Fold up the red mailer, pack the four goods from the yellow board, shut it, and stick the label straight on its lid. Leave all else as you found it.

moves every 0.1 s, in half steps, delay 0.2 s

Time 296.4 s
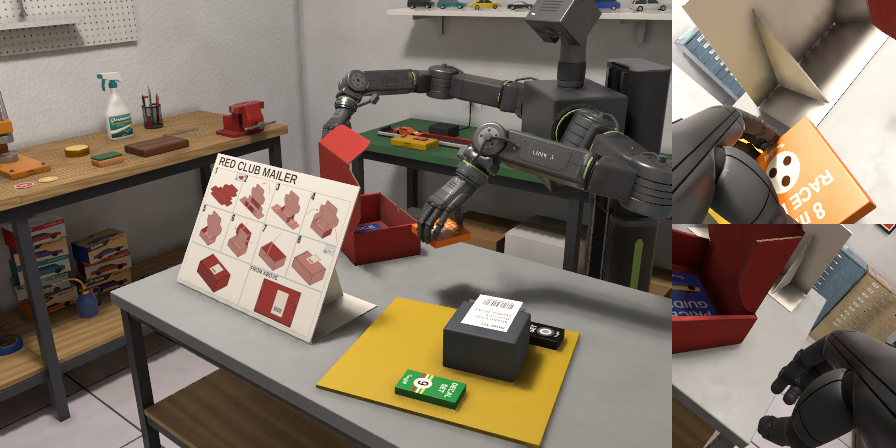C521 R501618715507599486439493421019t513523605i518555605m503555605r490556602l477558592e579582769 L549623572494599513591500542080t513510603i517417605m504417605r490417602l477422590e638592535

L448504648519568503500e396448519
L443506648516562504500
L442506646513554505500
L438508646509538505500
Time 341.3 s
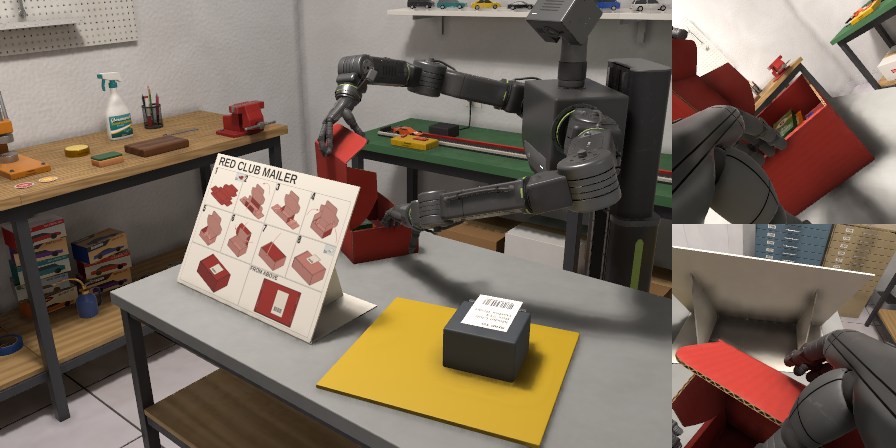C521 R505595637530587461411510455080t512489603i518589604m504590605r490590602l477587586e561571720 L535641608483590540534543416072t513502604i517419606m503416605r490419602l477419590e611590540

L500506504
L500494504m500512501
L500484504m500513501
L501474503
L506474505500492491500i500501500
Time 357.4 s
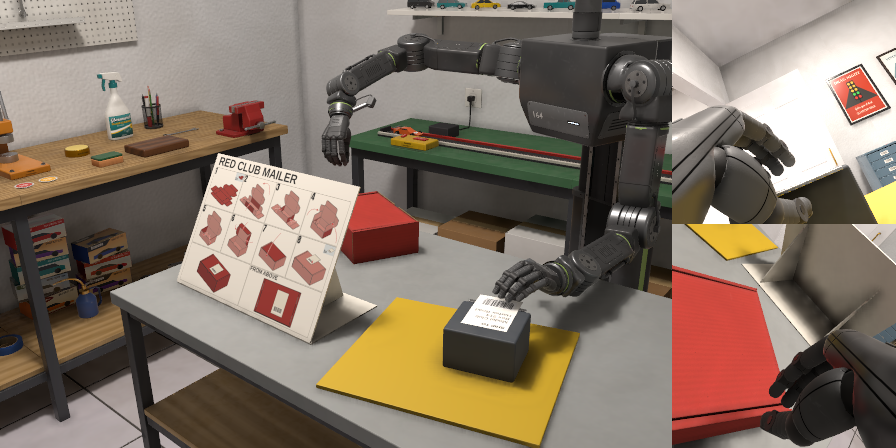C521 R503615679512599495465499406012t513527605i518552605m503552605r490553602l477554592e556557754 L570636521421543456523587544029t513481604i517441605m504440605r490440602l477438592e662637603

R503498499
hold
hold
hold
R507498497 L506498499
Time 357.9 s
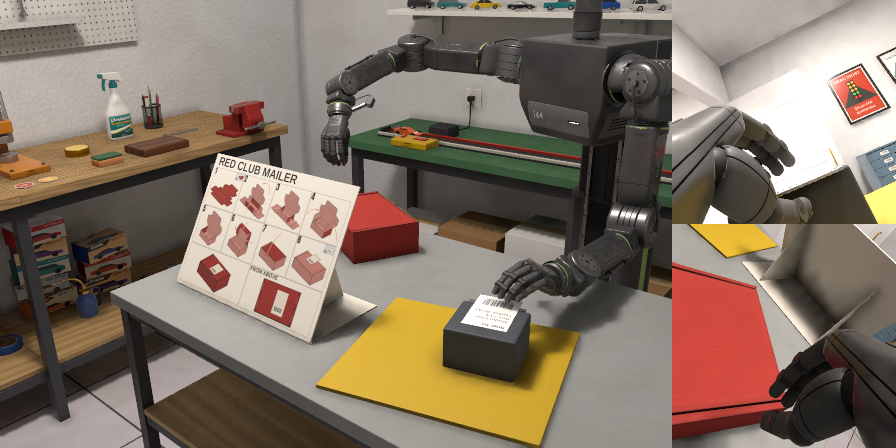C521 R502615680511599496465500406012t513527605i518552605m503552605r490553602l477554592e556557754 L570636520421543456523587544029t513481604i517441605m504440605r490440602l477438592e661637602

hold
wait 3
L501500498t500498500i500503500m500503500r500504500l500503500
Lt500496500i500505500m500504500r500506500l500505500
L501500498m500504500l500505500
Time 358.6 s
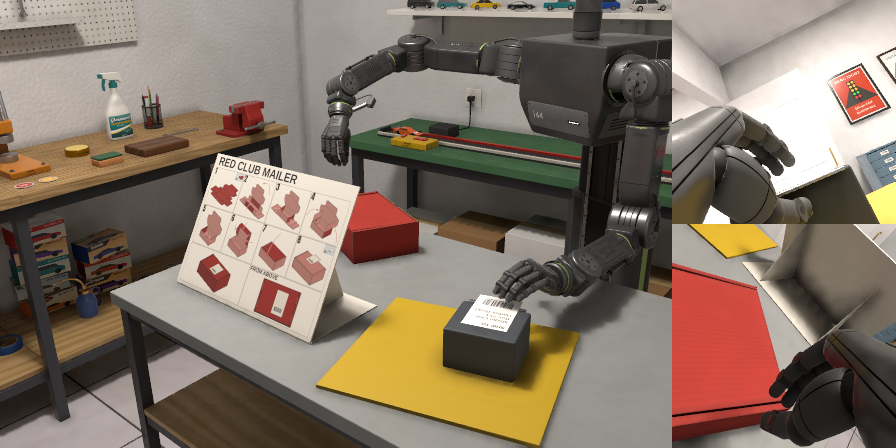C521 R502615680511599496465500406012t513527605i518552605m503552605r490553602l477554592e556557754 L570636520421543456523587544029t513481604i517441605m504440605r490440602l477438592e662637602

Lt500496500i500505500m500504500r500506500l500505500
Lt500497500i500505500m500504500r500506500l500506500
Lt500497500i500505500m500504500r500506500l500506500
Lt500497500i500505500m500504500r500506500l500506500
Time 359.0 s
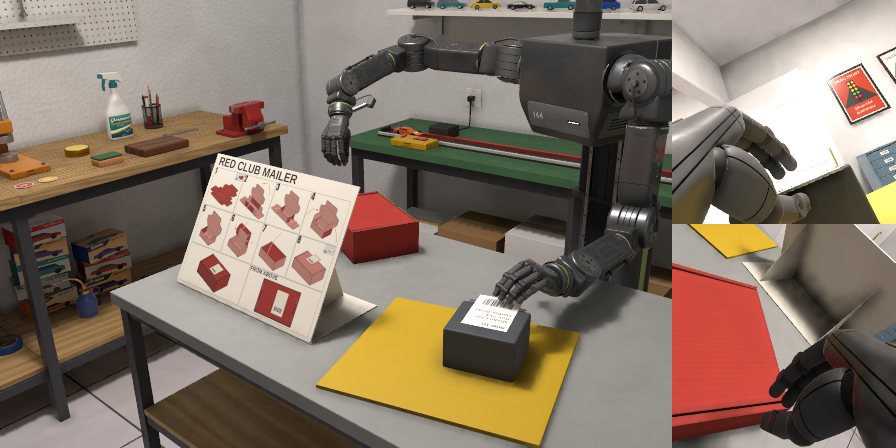C521 R502615680511599496465500406012t513527605i518552605m503552605r490553602l477554592e556557754 L570636520421543456523587544021t513478604i517445605m504444605r490445602l476443592e661637602

L503500499t500497500i500505500m500504500r500506500l500506500
Lt500496500i500505500m500504500r500506499l501506500
Lt500496500i500506500m500504500r500501499l501505500
Lt500496500i500505500m500504500
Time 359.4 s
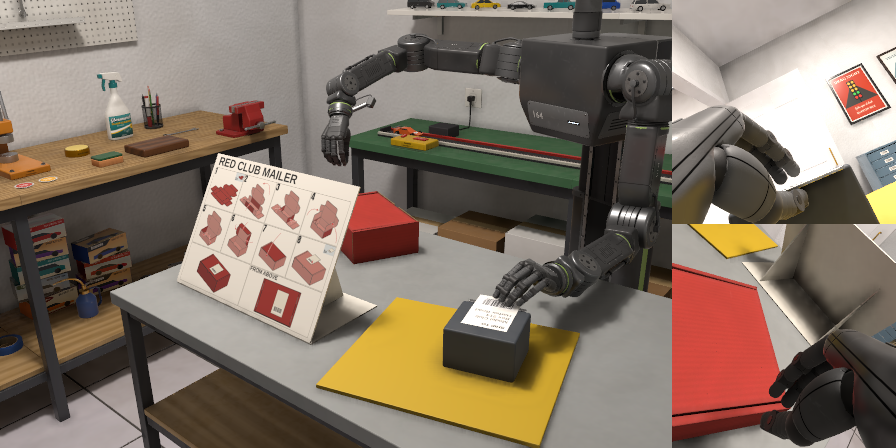C521 R502615680511599496465500406012t513527605i518552605m503552605r490553602l477554592e556557754 L570636520421543456523587544011t513474604i517452606m504450605r490453603l476451592e661637602

Lt500501500m500504500
Lm500505500
L503498499t500496499i500503499m500500499
L503486499t501486496i499507497m500502498r500502499l500501499
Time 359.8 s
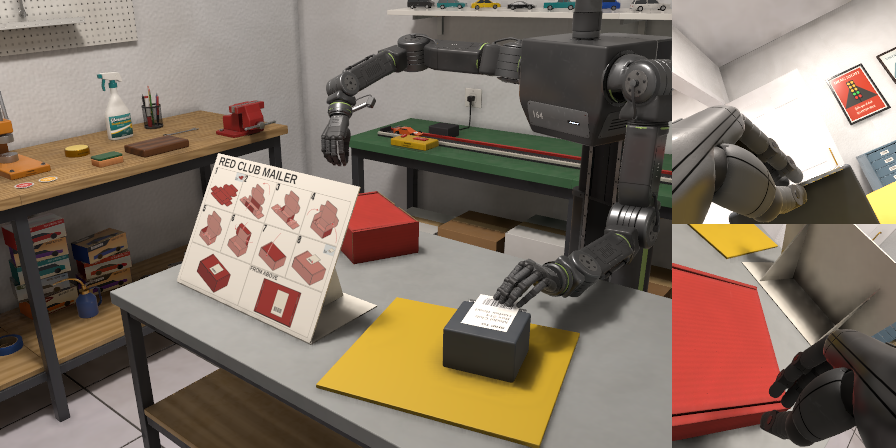C521 R502615680511599496465500406012t513527605i518552605m503552605r490553602l477554592e556557754 L570636520421543456523587544003t513471604i517457606m504454605r489452603l477455592e661637602

L503470499t502478492i499511495m500504497r500503499l500502499
L503446499t502479491i499512494r500504498
L504424500t502482492i499514493m500504498r500502499l500501500
L507410504t502483493
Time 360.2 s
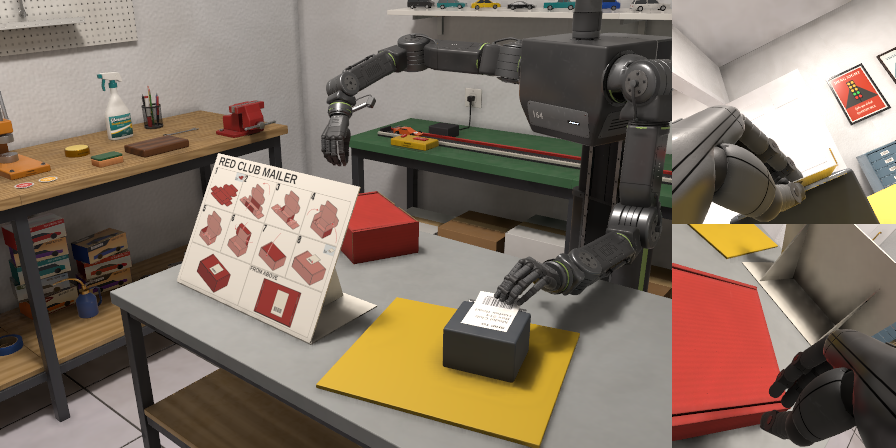C521 R502616680511599496465500406012t513527605i518552605m503552605r490553602l477554592e556557754 L570635520421544456523587544000t513468604i517459605m504456604r490454602l477456591e663637601

R504496500500500500500 L506404509m500505498
R503498499 L501412522501504503500e551466421
L493426534502506501500e534470441
L493452531e517482466
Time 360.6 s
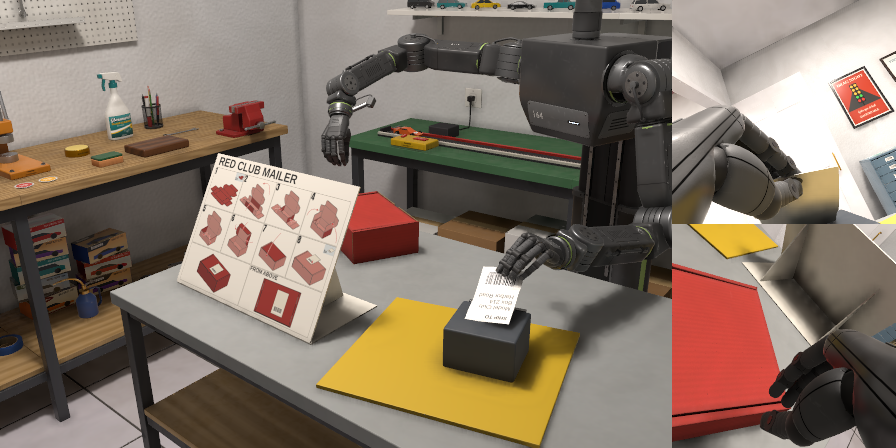C521 R502615680511599496465500406012t513527605i518552605m503552605r490553602l477554592e557557755 L571623520421543456523587544000t513466603i517459605m503456604r489456601l477457591e673633588

Le506490483
hold
Lt501491496i499511495m501503498r500499501
hold
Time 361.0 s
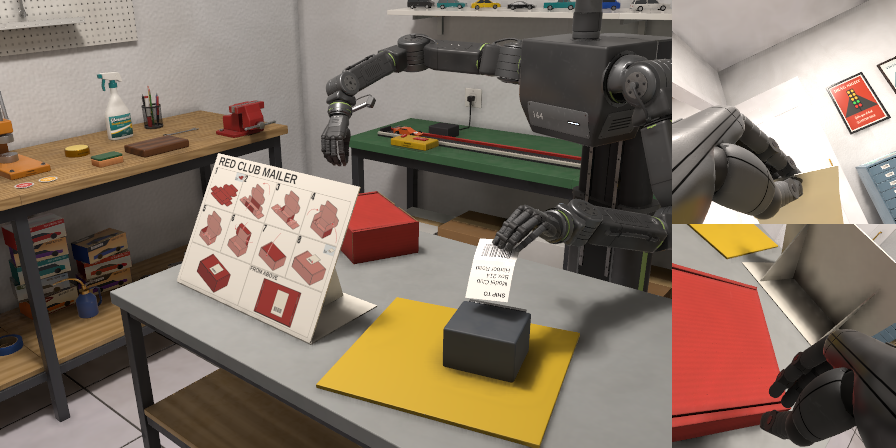C521 R502615680511599496465500406012t513527605i518552605m503552605r490553602l477554592e556558754 L569612525420544458524586545000t513466603i517459605m503456604r489456601l477457591e678629580

hold
L491488530501506503500t501490497m500502499r500501500
L477480564501510503500
L463478597501516503500
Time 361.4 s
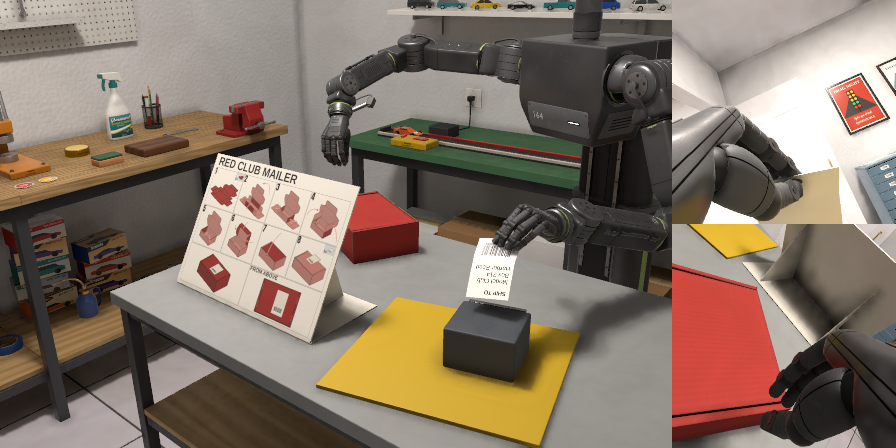C521 R502615680511599496465500406012t513527605i518552605m503552605r490553602l477554592e556558754 L569611525420544458524586544000t513467603i517459605m503456604r489455602l477457591e678629580

L455486618502520501500t501489496r500501500
L449492628503522502500t502486494i499512494m501504498e476514523
L449498633503522502500t502484494i499513494r500502499e468520532
L448498634504522505500t502484493i499514493e462522538
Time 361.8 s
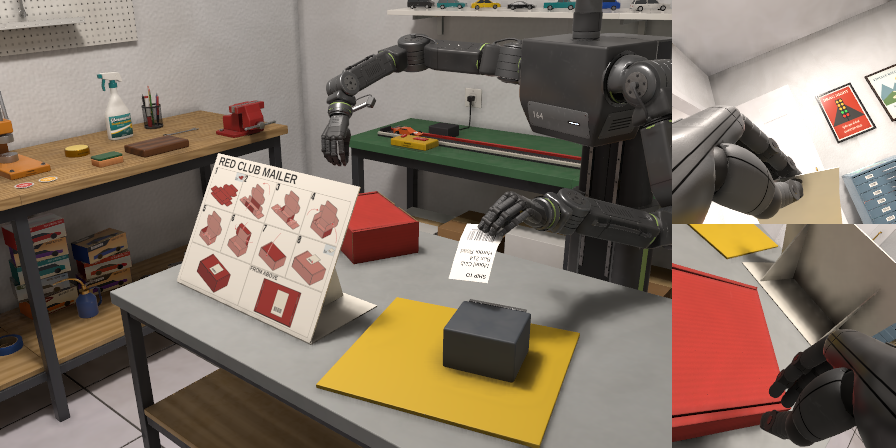C521 R502615680511599496465500406012t513527605i518552605m503552605r490553602l477554592e556558754 L564609538417543464526586543000t512467604i517459605m503456604r489456602l477457591e677629581

L448498634502524504500t502484493i499515493m500505498e461520537
L448496634502524504500e458516538
L449498633503524502500e454516540
L449500633503524502500e452514543
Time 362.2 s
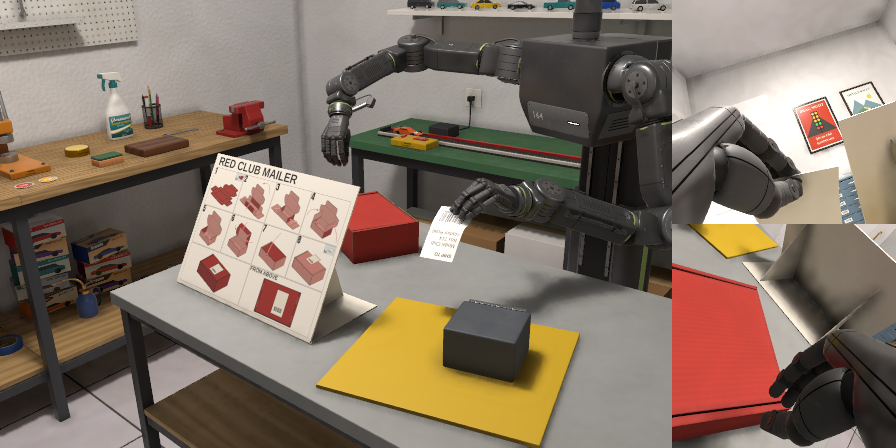C521 R502615680511599496465500406012t513527605i518552605m503552605r490553602l477554592e556558754 L555608561412542476530586541000t513466603i517459605m504456604r489458601l477457591e672633587

L447502632503524502500
L448502634503524502500
L449502633505524503500e446500523
L449504633502522504500e445494506
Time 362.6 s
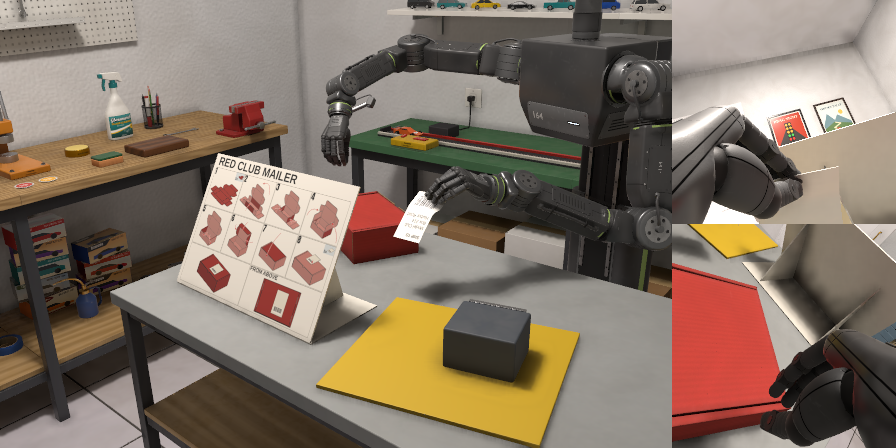C521 R502615680511599496465500406012t513527605i518552605m503552605r490553602l477554592e556558754 L545608584410541488534586539000t512466603i517459605m504456604r489458601l477457591e664636595

L449506633502522504500e439486493
L450508634503524502500e432482489
L451510632503524502500e429482501
L451510632503524502500
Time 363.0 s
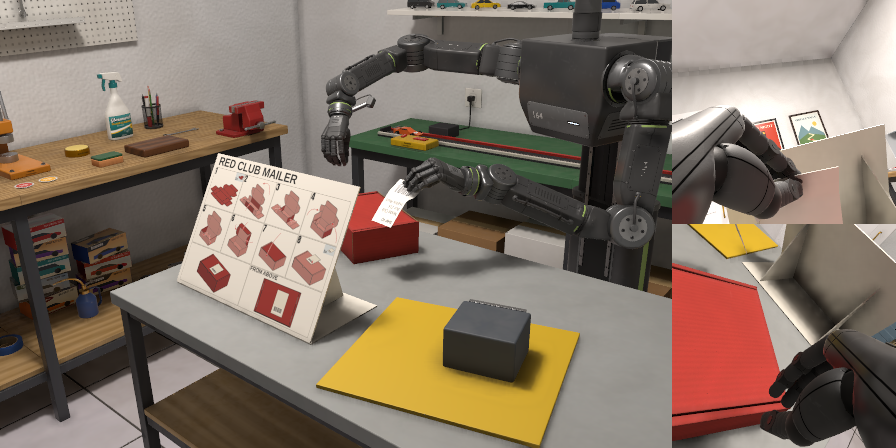C521 R502615680511599496465500406012t513527605i518552605m503552605r490553602l477554592e556558754 L537609604408540499537586536000t512466603i517459605m504456604r489458601l477457591e655635598

L449508633503524502500
L449508633503524502500
L452508628503522502500e433480551
L468506590502516501500e450480528
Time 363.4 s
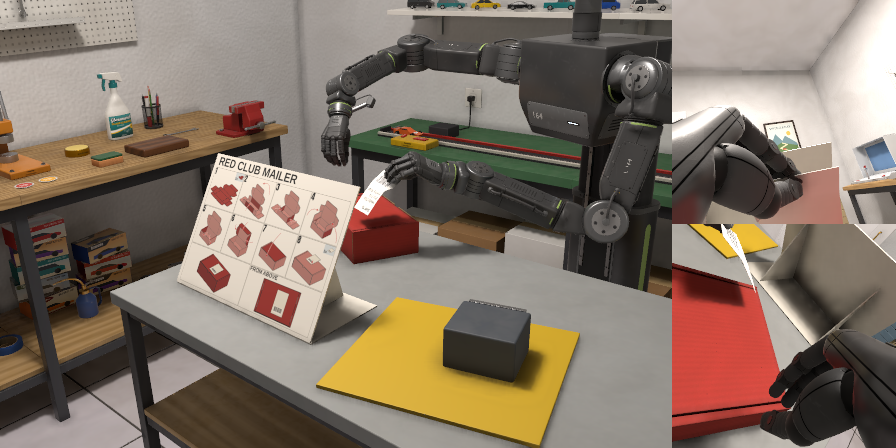C521 R502615680511599496465500406012t513527605i518552605m503552605r490553602l477554592e556558754 L528610627408538512540586533000t512466603i517459605m504456604r489458601l477457591e643633602

Le470486507
hold
Lt502487495i499513493
Lt501491497i499512495m500503498r500499501
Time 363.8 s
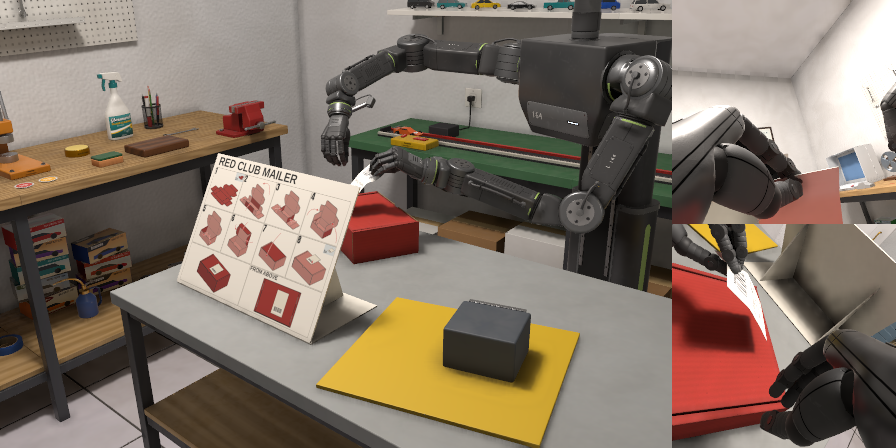C521 R502616680511599495465500406012t513527605i518552605m503552605r490553602l477554592e556557754 L521612648410537523542586529000t512466603i517459605m504456604r489458601l477457591e635630608

hold
R504502490500498500500 L501502498502498501500
R506510468500492500500 L502506497505494503500t501489496i498510495r500501500e497500505
R505518449500488500500 L502512497508492503500
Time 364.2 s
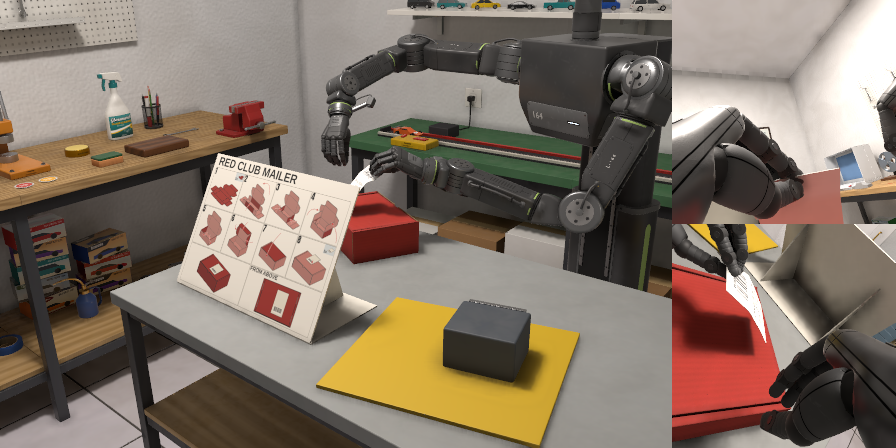C521 R502615680511599496465500406012t513527605i518552605m503552605r490553602l477554592e556558754 L521612648410537523543586529000t513467604i518460605m503456604r489457601l477457591e635630608

R507522439500484500500 L503518495510490504500e497498505
R507522436500484500500 L503520495508490503500t504487496i501508497e494498501
R508522437500484500500 L502518497e493494493
R508518449500486500500 L504512498e492496490
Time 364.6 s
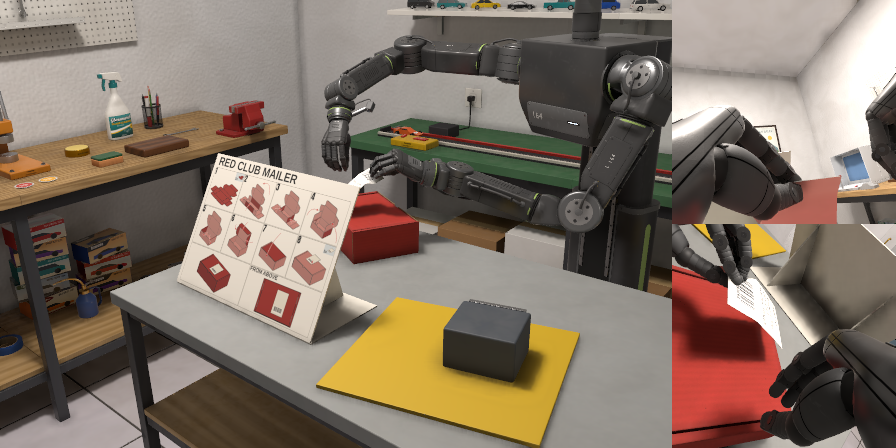C521 R503618675512599496469500405012t513527605i518552605m503552605r490553602l477554592e553558749 L520613648409535521541585533000t511469604i515462604m503457604r489458602l477457591e635631609

R507510466 L503506499
hold
hold
hold
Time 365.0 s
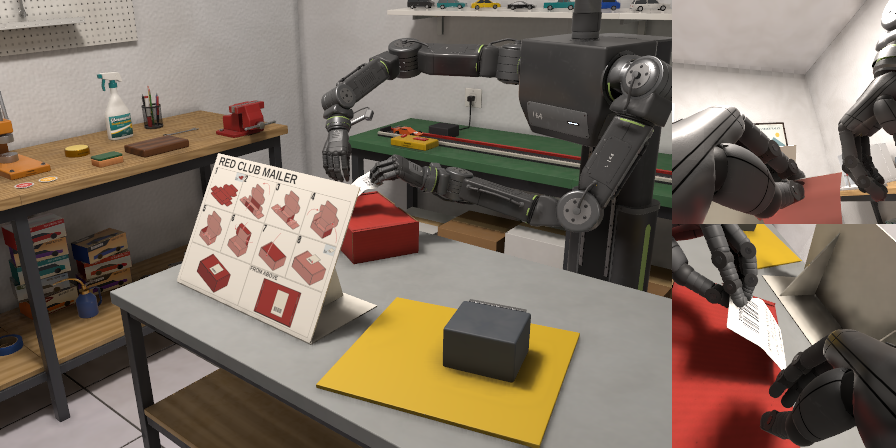C521 R503621665513599497478500403012t513527605i518552605m503552605r490553602l477554592e549559742 L520616647408534519539585537000t513468604i519461604m503456604r489458602l477457591e634630608

hold
hold
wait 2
L504498498
hold
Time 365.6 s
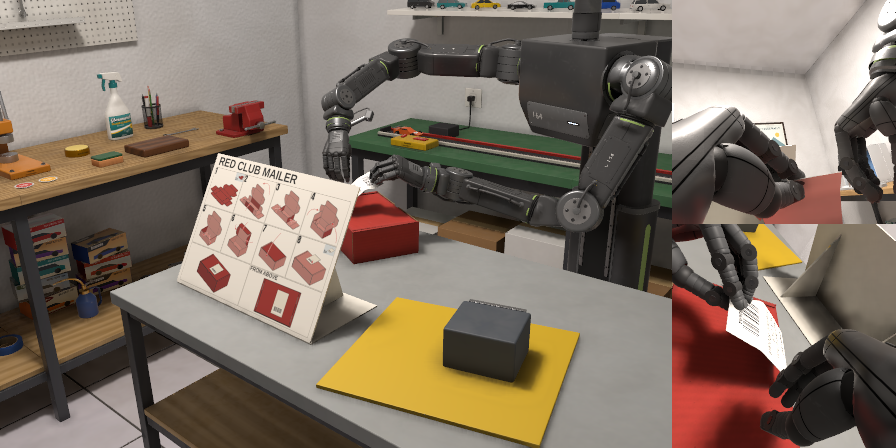C521 R503622664512599497479500402012t513527605i518552605m503552605r490553602l477554592e549560742 L520616647408534519539585536000t513468604i519461604m503456604r489458602l477457591e634630608

hold
L507508500502498501500
L512520503502496501500e501500498
L514530504502496501500e497496489
L512536503e496494488
L512538500e498498492
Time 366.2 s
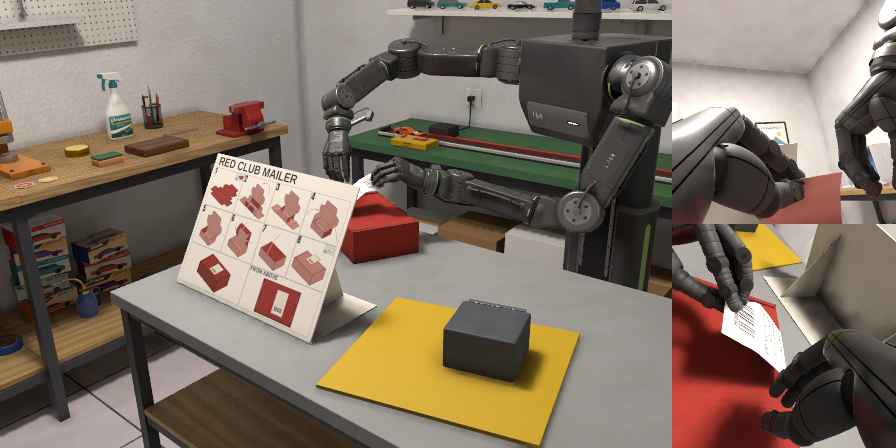C521 R503622664512599497479500402012t513527605i518552605m503552605r490553602l477554592e549560742 L521618647408534518538585537000t513468604i519461604m503456604r489458602l477457591e634630608

R503500495 L513536501
R511510471500496500500 L517534503
R519520443500492500500e482506456 L518530504t503487495i497509496r500501500
R527532422e477506441 L517530503
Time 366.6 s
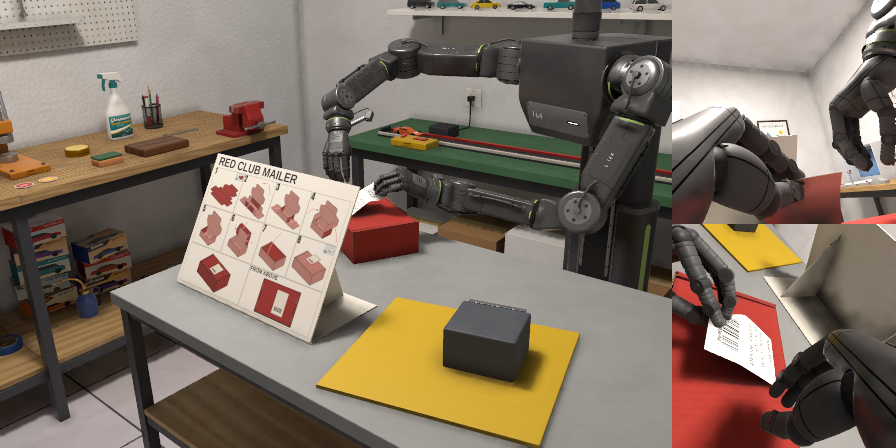C521 R503622664512599497479500402012t513527605i518552605m503552605r490553602l477554592e549559742 L523625648407533517538585538000t513468604i519461604m503456604r489458602l477457591e634630606

R530538417 L514526504
R529540426 L511518502
R526536443
R517534466 Lt503486495i496509496r501501500
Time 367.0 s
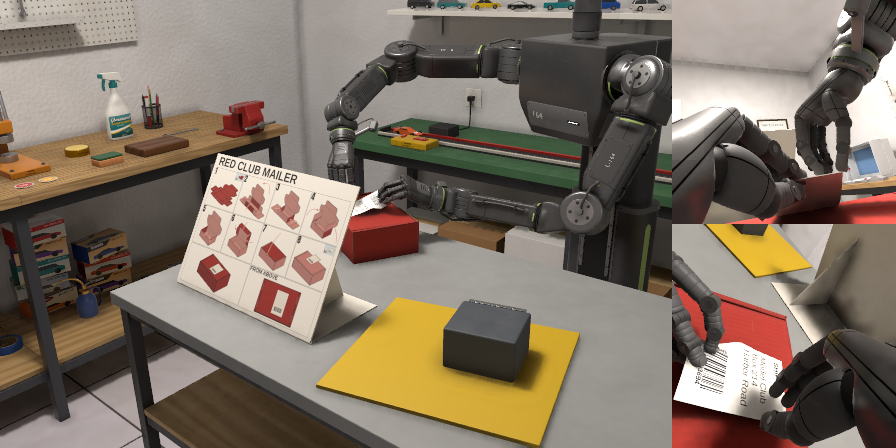C521 R507627652513599498482500402012t513527605i518552605m503552605r490553602l477554592e546560734 L525630648407533517538585538000t513468604i521462604m503456604r489459602l477457591e636631606

R511530483
R504528493
R504526498 Lt505486495i501508497
R503518499
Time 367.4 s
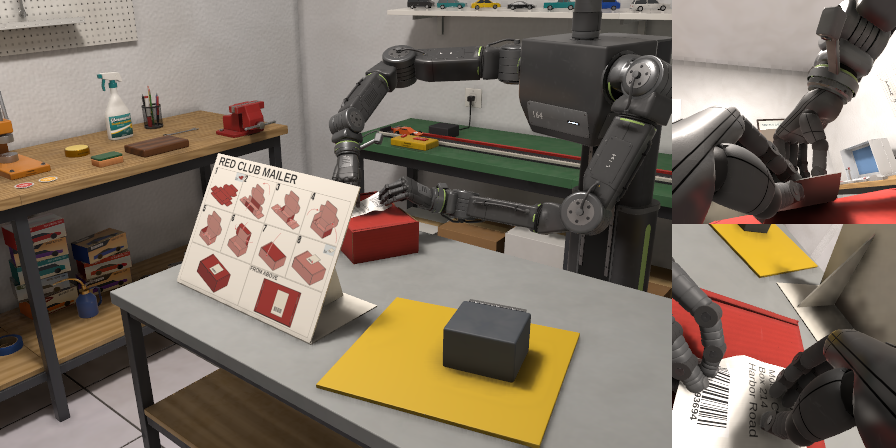C521 R509633646513599498482500402012t513527605i518552605m503552605r490553602l477554592e544563728 L526630649407533517538585538000t512468604i516461604m503456604r490459602l477457591e636631606

hold
Rt499500499 Lt504484493i497511495r500501499
Lt504481492i496512494m500503499
Lt504479491i496513493m500504498r500501499
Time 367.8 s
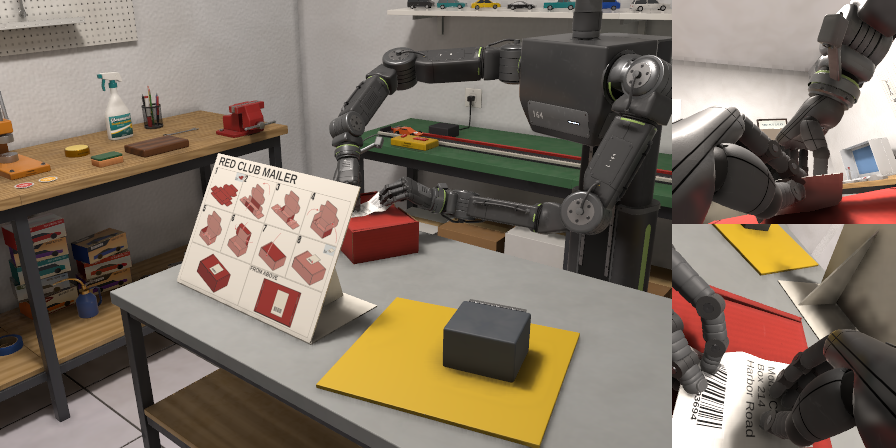C521 R509635646513599498482500402012t513527605i518552605m503552605r490553602l477554592e544565727 L526631649407534517538585538000t513469604i520462604m503457604r490459602l477457591e636631607

Lt504483493i498511495m501503499
Lt502492497i499506497m500502499
Rt500502499i500498499 Lt500501500i500501500m500500499r500500501
Rt500506499i500496499m500499500 Lt500501500i500499500m500499500r500499500l500499500
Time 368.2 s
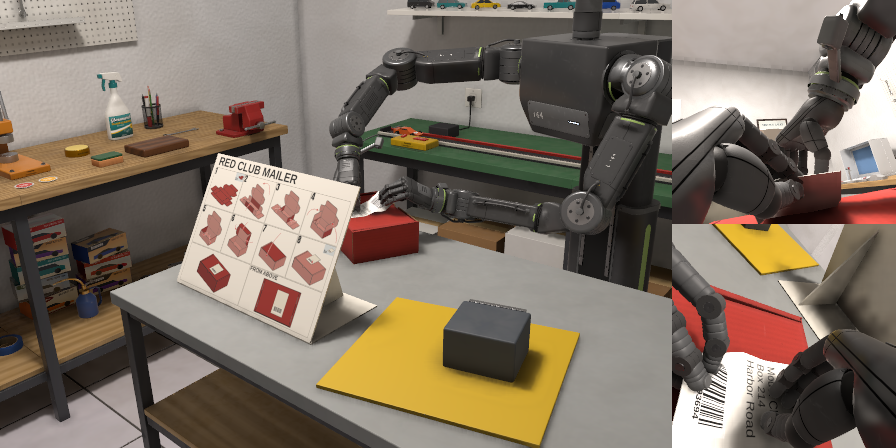C521 R509635645513599497482500402012t513527604i518552605m503551605r490553602l477554592e544565727 L526630649407534517538585538000t513467604i518460605m503457604r490460601l477457591e636631607

Rt501511497i499494498m500498499 Lt500501500m500498500r500498500l500498500
Rt501512496i499494498m500498499 Lt501502500i500497501m500497500r500497500l500497500
Rt500495502i500503501m500502502 Lt501502500i500496501m500496500r500496500l500496500
Rt499491503 Lt501507500i500485501m500492501r500492500l500490500
